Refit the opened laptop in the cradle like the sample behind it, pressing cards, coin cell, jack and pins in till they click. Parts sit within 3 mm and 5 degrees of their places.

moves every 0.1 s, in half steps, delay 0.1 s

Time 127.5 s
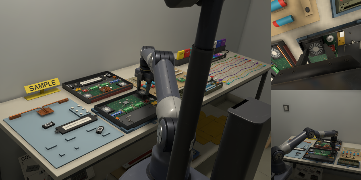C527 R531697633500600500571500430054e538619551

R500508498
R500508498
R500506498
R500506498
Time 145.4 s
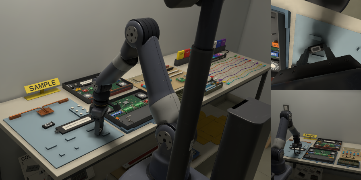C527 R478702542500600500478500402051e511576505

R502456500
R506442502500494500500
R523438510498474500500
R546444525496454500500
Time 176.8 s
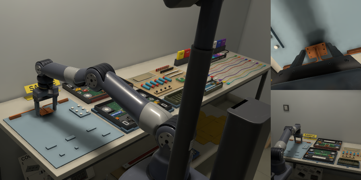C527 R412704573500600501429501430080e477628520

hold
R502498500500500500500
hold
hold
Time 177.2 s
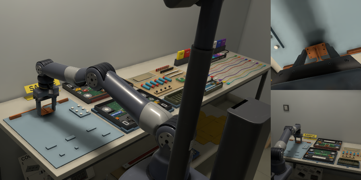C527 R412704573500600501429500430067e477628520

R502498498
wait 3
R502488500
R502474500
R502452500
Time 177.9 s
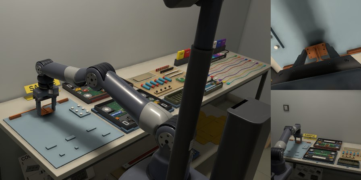C527 R412701573500600501429501430067e477627520

R504438500
R514434505
R529440512
R562460521
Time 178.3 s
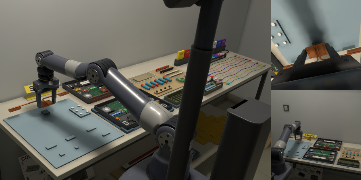C527 R414690573500600501429501430067e480619520

R593480533
R615492541
R624496545
R626496547
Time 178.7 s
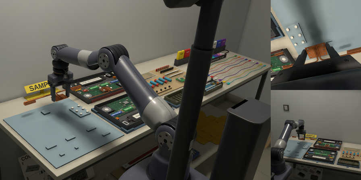C527 R439686582500600501429500430067e494603522

R626498547
R630498546
R628496545
R628496546
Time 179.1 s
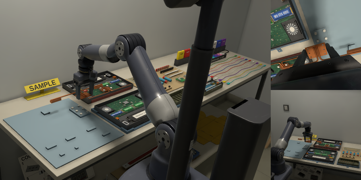C527 R466686592500600501429500430067e508594526

R626498547
R626498547
R624498545
R615498539
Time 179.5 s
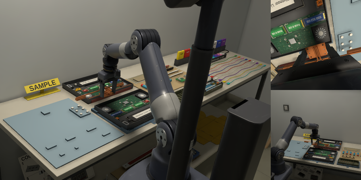C527 R491686601500600501429500430067e521591530

R597500535
R568510525
R537522513
R514530503
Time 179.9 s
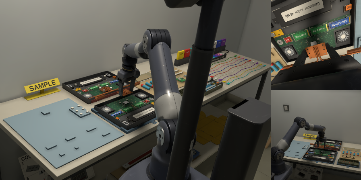C527 R510689608500600501429500430067e528593534

R504530498
R502522498
R500516498
R500508498
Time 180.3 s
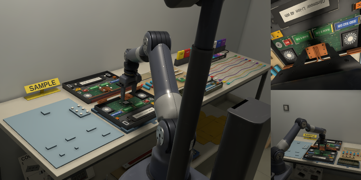C527 R510694608500600501429501430067e528595536

R500502500
hold
hold
hold
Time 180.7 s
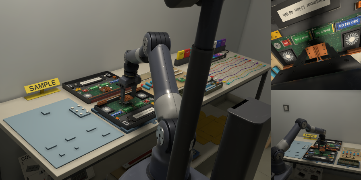C527 R510695608500600501429501430067e528595536

hold
hold
R500498496
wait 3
R500500500
R500504500
R500506498
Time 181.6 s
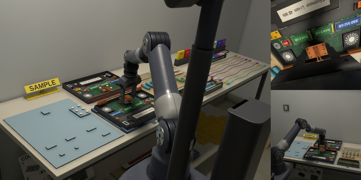C527 R510696608500600501429501430067e528596536

R500506498
R500506498
R502508498
R502508498
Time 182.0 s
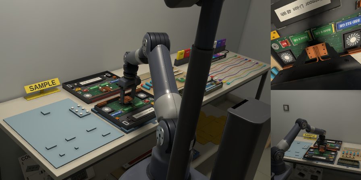C527 R510698608500600501429501430067e528597537

R502508498
R500506498
R500508498
R500508500
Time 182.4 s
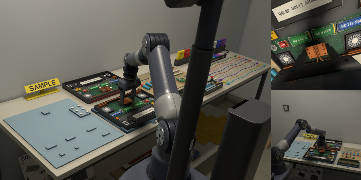C527 R510700608500600501429501430067e527597537

R502508500
R502504498
hold
hold
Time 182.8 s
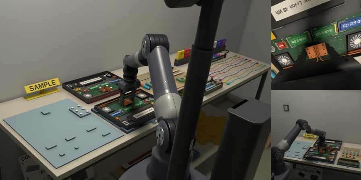C527 R510701608500600501429501430067e527598538

hold
R500498498500500500510
R500498498500500500507
hold
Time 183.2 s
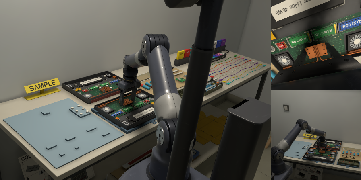C527 R510701608500600501429501430077e527598538

hold
hold
hold
hold
hold
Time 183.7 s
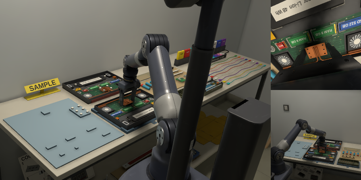C527 R510701608500600501429501430074e527598538

hold
R502488500
R500476498
R498456496
R491442493
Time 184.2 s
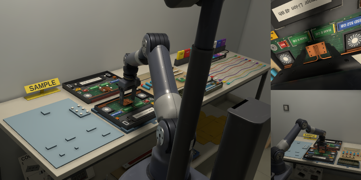C527 R509695607500600501429501430074e528596536

R470440478
R445452462500500500492
R418472446
R399488433500500500485
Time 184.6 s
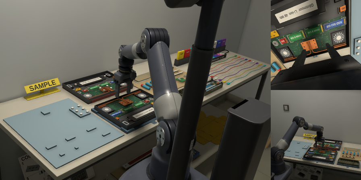C527 R495686598500600501429501430061e523589529

R392498428
R390498426500498502486
R390498426
R392498428500500500485
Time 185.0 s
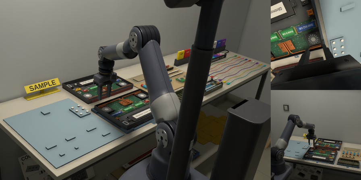C527 R470686583500600501429501429038e512587521

R403500435
R420504446498500500490
R447516464
R472528480500500502500
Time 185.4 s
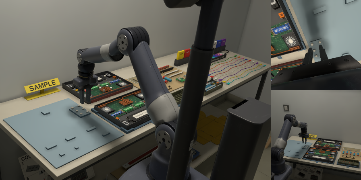C527 R455689573501600501429501429024e503589516

R489532493
R498528498
R502522500
R504516500
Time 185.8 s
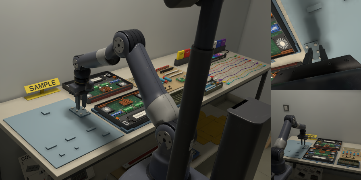C527 R453695573500600501429501429024e501591518

R504508500
R502502500
hold
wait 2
R504508498
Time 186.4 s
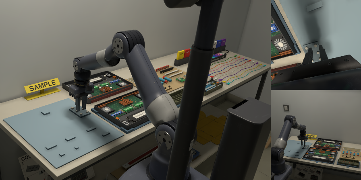C527 R454696573500600501429501429024e500592518

R504516498
R504522500
R504524500
R502518500
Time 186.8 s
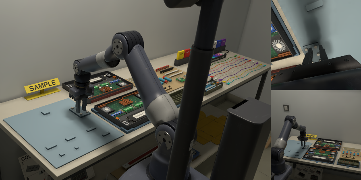C527 R454701573500600501429501429024e500594519

R500510500
hold
hold
R502498498500500500482
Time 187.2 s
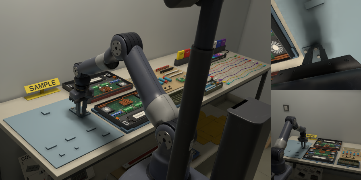C527 R454702573500600501429501429024e499595520

hold
hold
hold
hold
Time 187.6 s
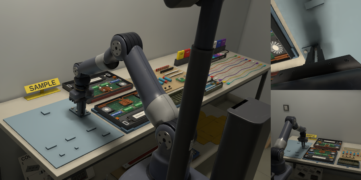C527 R454702573500600501429501429010e499595520

hold
R502486500
R504472500
R508452499
R516438499
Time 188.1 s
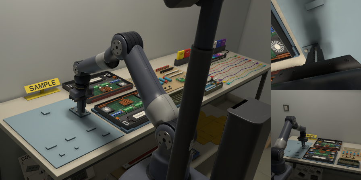C527 R454697573500600501429501429010e501592518

R546440495
R579452490
R611472488
R631490488
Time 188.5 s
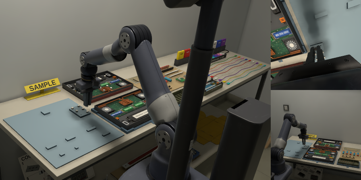C527 R466687571499600501429501429010e512581513

R641498485
R637498486
R631500486
R615502487
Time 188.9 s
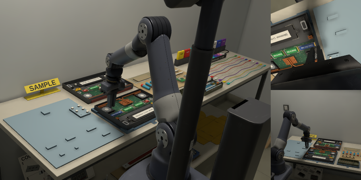C527 R496686568499600501429500429010e527573509

R584514492
R550526496
R522532498
R508532499
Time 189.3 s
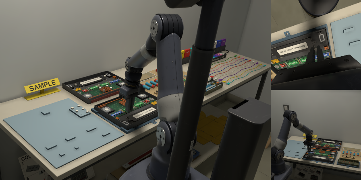C527 R512690566500600501429500429010e531572510

R500528500
R500518498
R500510498
R500504500
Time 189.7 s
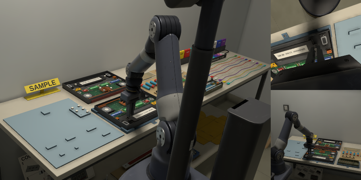C527 R512696566500600501429501429010e530574513

hold
hold
hold
R502500498
R502504498
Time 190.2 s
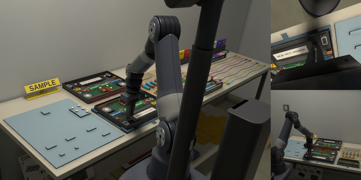C527 R512696566500600501429501429010e530574513

R500506500
R500508500
R500508500
R502506498
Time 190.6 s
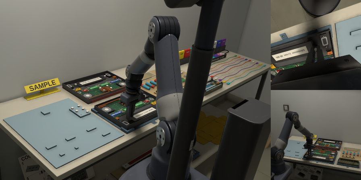C527 R512698566500600501429501429010e530575514

R502504498
R502504500
hold
hold
R502512500
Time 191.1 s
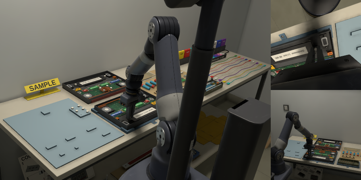C527 R512698566500600501429500429010e530575514

R502520500
R502524500
R502528500
hold
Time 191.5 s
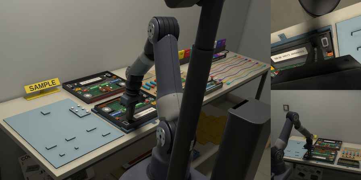C527 R512700566500600501429500429010e529576516

R502520500
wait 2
R502514500
R502506500
R502502500
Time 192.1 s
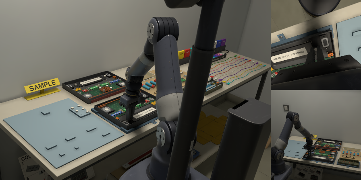C527 R512700566500600501429500429010e529576515

R502498500500500500510
R502498500500500500504
hold
hold
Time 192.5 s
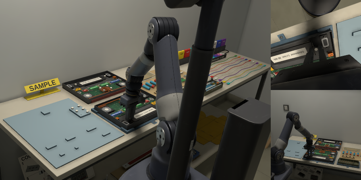C527 R512700566500600501429500429014e530576515

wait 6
R500500500
hold
hold
hold
R502490498
R500476498
